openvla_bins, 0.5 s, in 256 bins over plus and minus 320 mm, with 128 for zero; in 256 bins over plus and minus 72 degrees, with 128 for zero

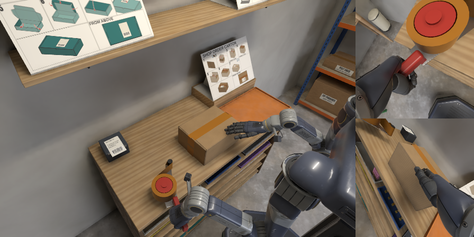R 340 113 1059, -13 67 73, -94 -32 13, 30, tips 56 104 74, 27 143 97, 4 154 102, -18 144 98, -40 124 84. L 29 405 871, 34 54 77, 93 -34 -17, 0, tips 10 -51 114, 19 -34 98, 5 -35 71, -10 -30 68, -18 -28 77. Base. Camera 932, 0 -71 -70

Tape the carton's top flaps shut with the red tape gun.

128 128 128 128 128 128 38 128 128 128 128 128 128 128 128 128 128 128 128 128 128 128 128 143 143 130 128 131 0 128 128 128 128 128 128 128 128 128 128 128 128 128 128 128 128 128 128
